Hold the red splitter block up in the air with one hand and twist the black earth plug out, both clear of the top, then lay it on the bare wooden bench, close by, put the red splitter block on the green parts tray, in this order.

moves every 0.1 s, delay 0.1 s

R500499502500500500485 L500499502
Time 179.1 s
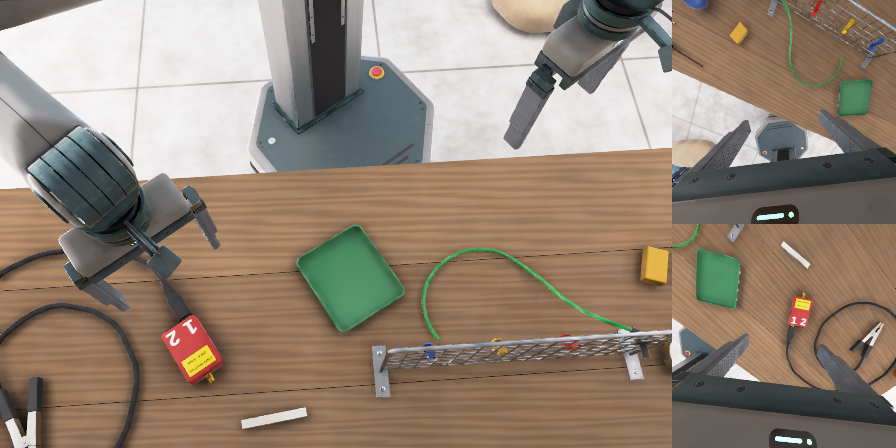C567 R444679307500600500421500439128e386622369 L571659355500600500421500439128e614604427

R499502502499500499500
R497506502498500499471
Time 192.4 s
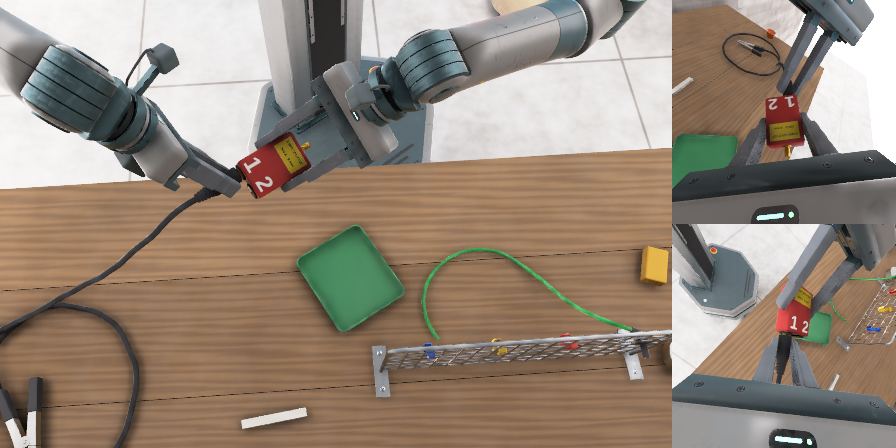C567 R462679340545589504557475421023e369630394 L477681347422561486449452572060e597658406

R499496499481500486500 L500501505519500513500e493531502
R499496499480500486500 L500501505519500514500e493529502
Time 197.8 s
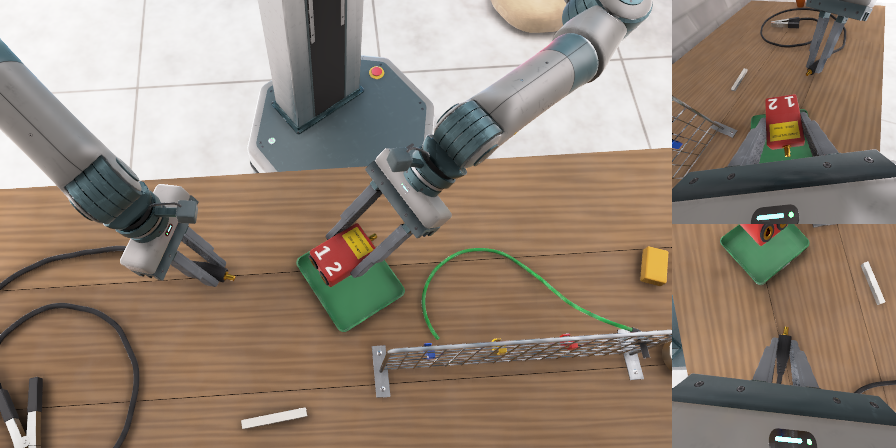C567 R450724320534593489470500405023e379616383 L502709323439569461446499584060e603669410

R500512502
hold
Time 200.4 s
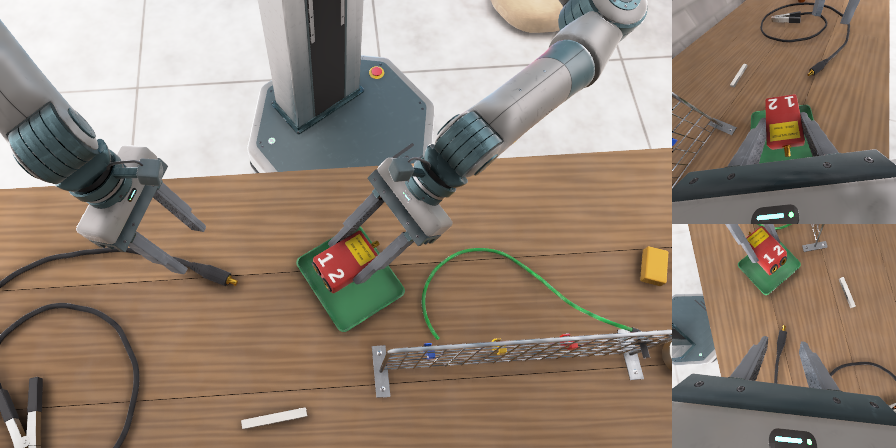C567 R445697322534593489469500405059e377606396 L504715321439569461446500584060e603672410

L502522500
L501515501
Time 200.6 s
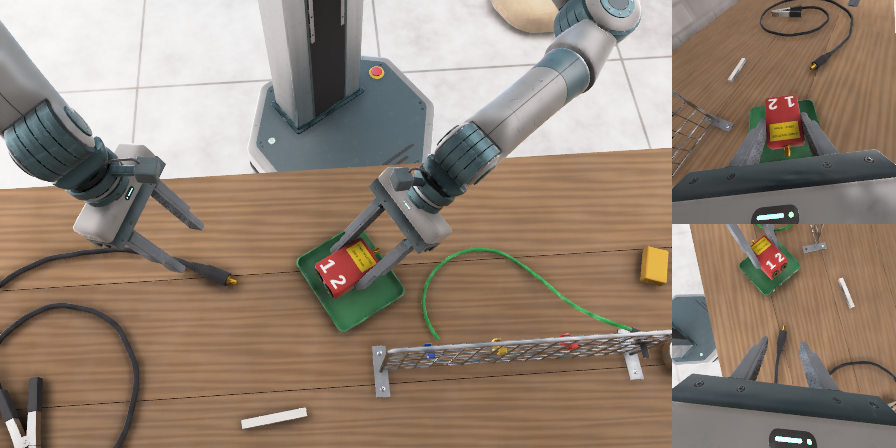C567 R445697322534593489469500405059e377606396 L504720321439569461446500584060e602676411

L500510501
L501505501
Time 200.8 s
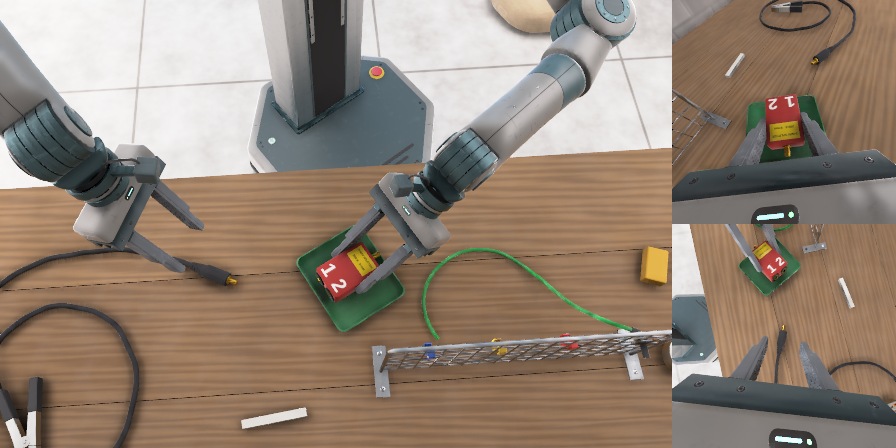C567 R445697322534593489469500405059e377606396 L504724321439569461446500584060e602678411

hold
hold
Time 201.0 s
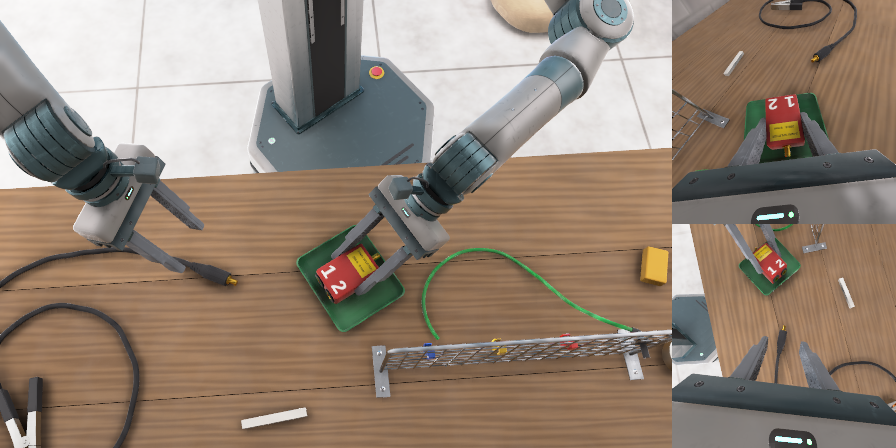C567 R445697322534593489469500405059e377606396 L504725320439569461446500584060e601679411

R500498502
hold
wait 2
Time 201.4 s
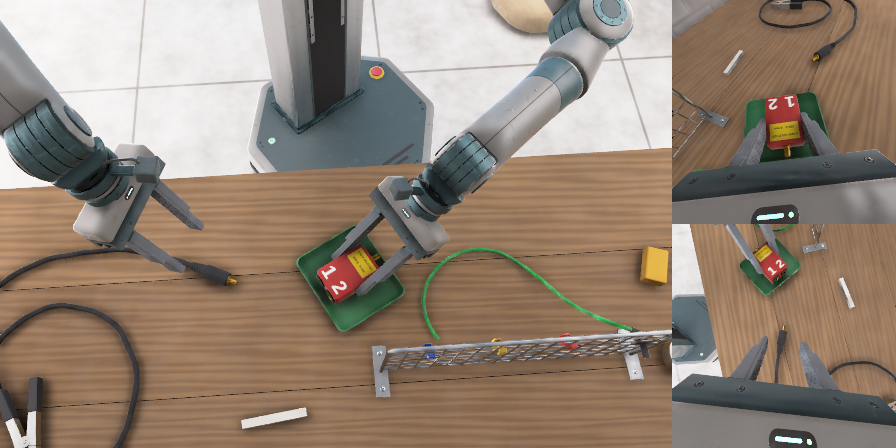C567 R445697322534593489469500405059e377606396 L505726320439569461446500584060e601679411

R500499501 L500498501499500500518
hold
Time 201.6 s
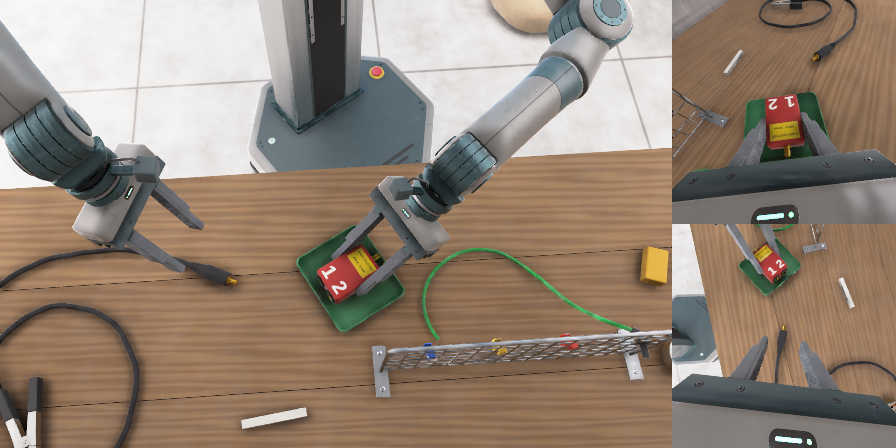C567 R445697322534593489469500405059e377606397 L505726320439569461446500584060e602679411

hold
hold
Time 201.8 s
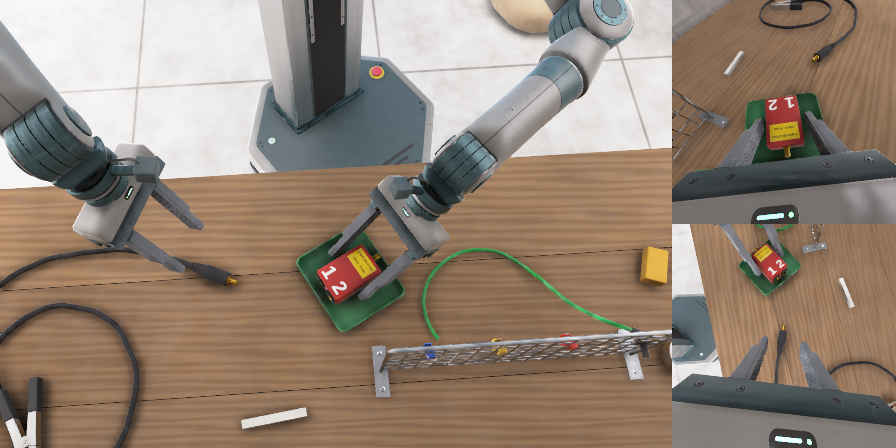C567 R445697322534593489469500405059e377606396 L505725320439569460446501584078e602679411

L501499502
L503496504
L507491506e507493501
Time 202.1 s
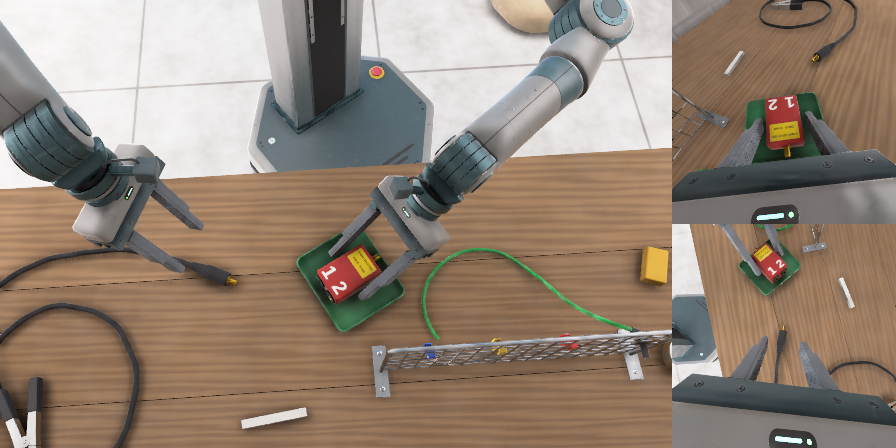C567 R445697322534593489469500405059e377606396 L505725320439569460446501584078e602679412

L512482509e514488503
L517474512e519483504
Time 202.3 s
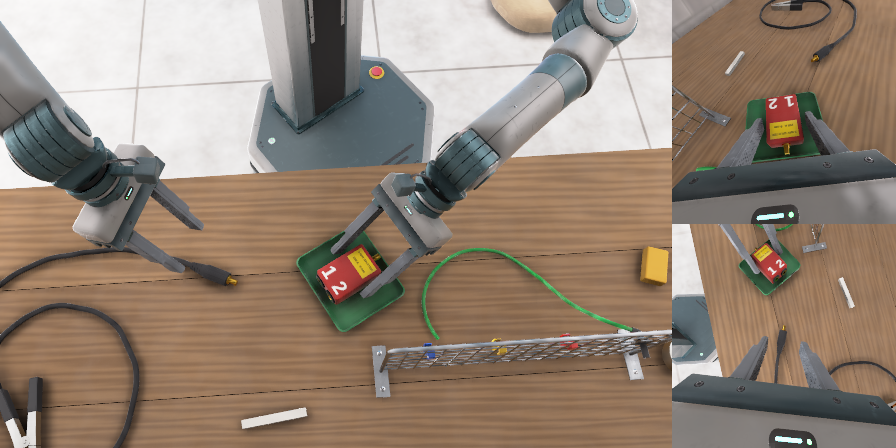C567 R445697322534593489469500405059e377606396 L506724321439569460446501584078e603678412

L520464514
L521456515
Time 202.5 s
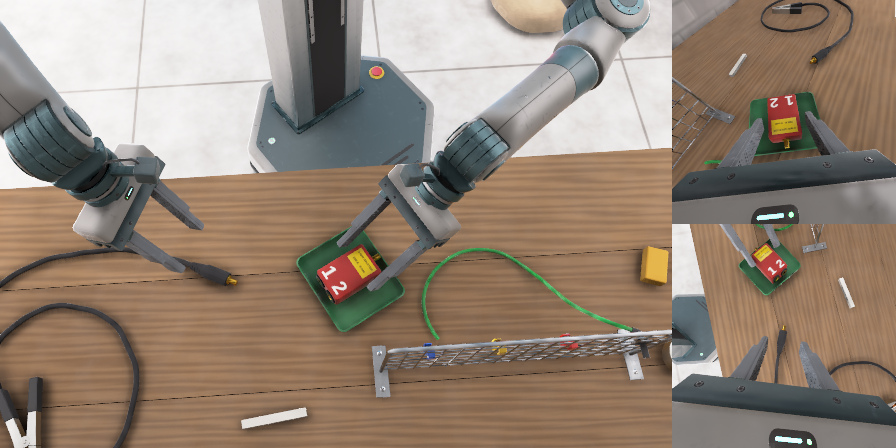C567 R445697322534593489469500405059e377606396 L509719323440569460446501584078e606675413

L519452514
L515455512
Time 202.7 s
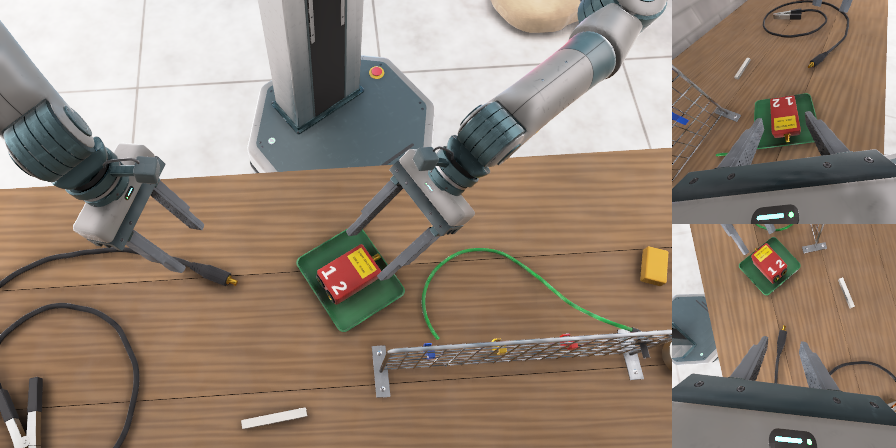C567 R445697322534593489469500405059e377606396 L513712326440569460445501584078e611671414

L511464509
L506474506
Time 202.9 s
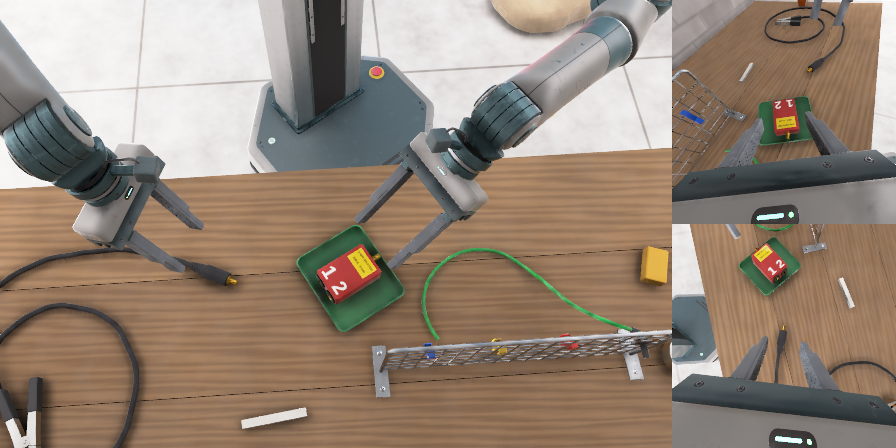C567 R445697322534593489469500405059e377606396 L515704328439569460446501584078e615667415

L504486504
L502493502
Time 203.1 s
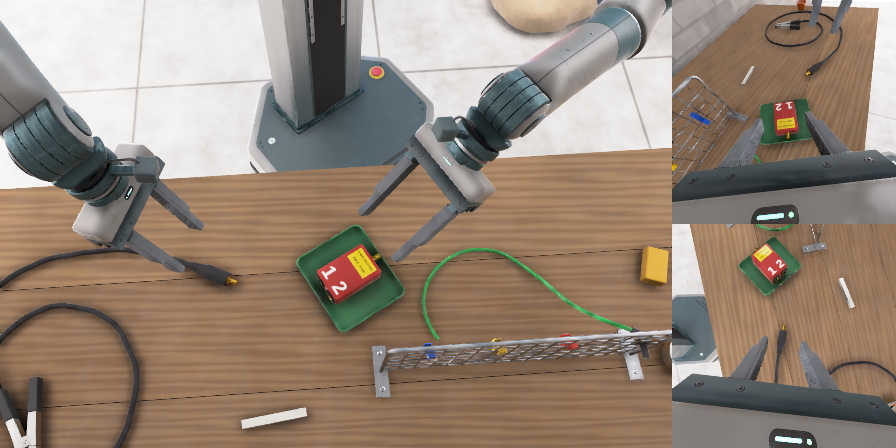C567 R445697322534593489469500405059e377606396 L516700328440569460446501584078e616664416

hold
hold
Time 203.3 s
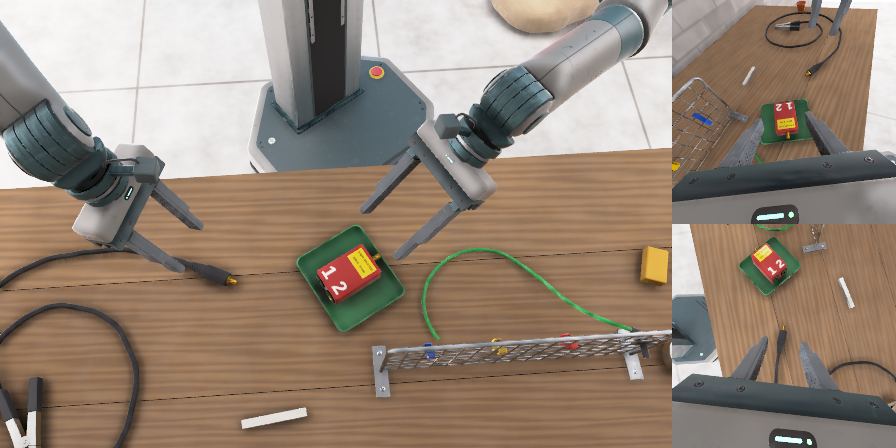C567 R445697322534593489469500405059e377606396 L517699328439569460446501584078e616664416

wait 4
L500500501
hold
hold
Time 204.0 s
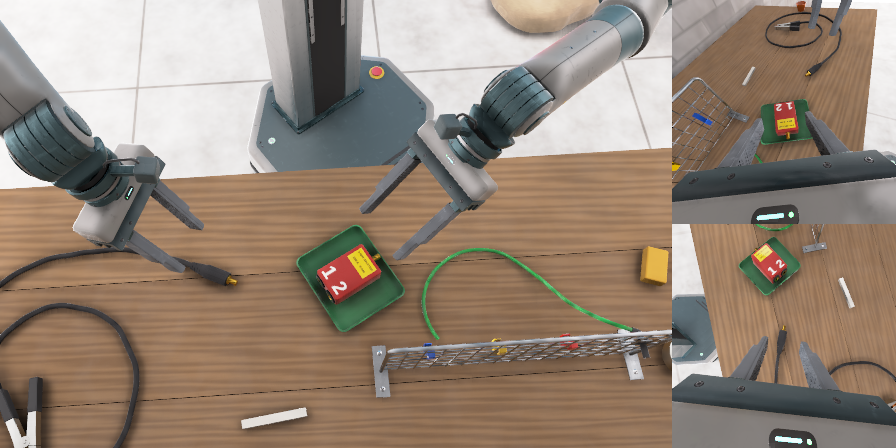C567 R445697322534593489469500405059e377606396 L517699328439569460446501584078e616664416

hold
hold
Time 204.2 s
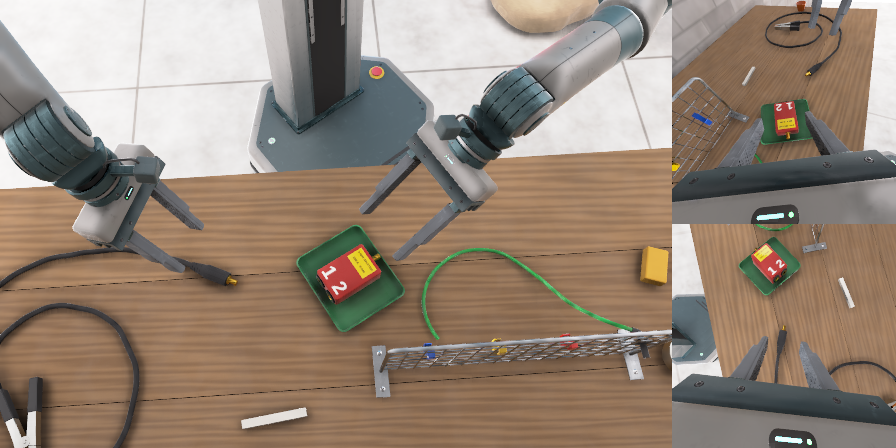C567 R445697322534593489469500405059e377606396 L517699328439569460446501584078e616664416

hold
hold
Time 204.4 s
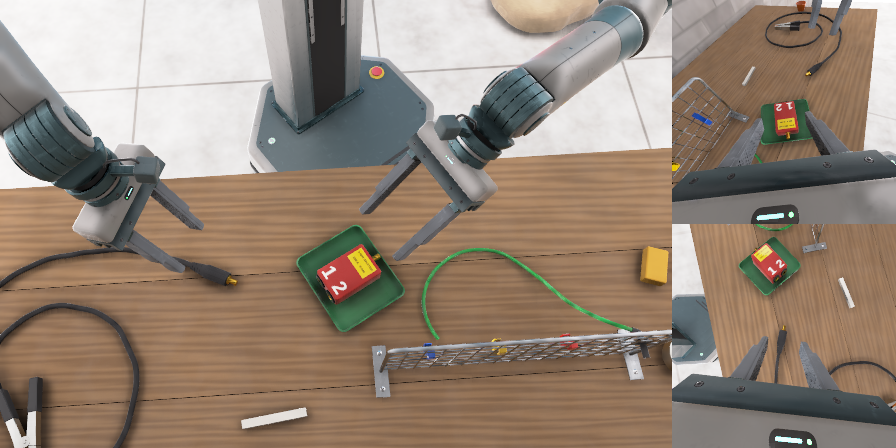C567 R445697322534593489469500405059e377606396 L517699328439569460446501584078e616664416

hold
hold
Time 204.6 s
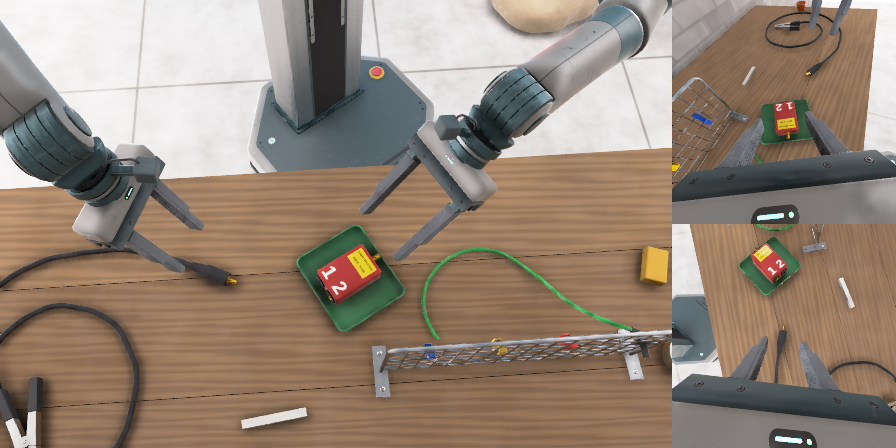C567 R445697322534593489469500405059e377606396 L517699328439569460446501584078e616664416

hold
hold
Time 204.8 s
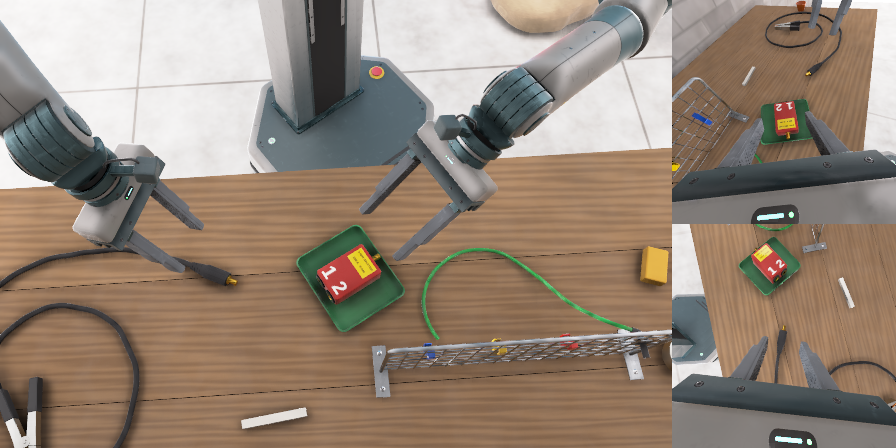C567 R445697322534593489469500405059e377606396 L517699328439569460446501584078e616664416

done
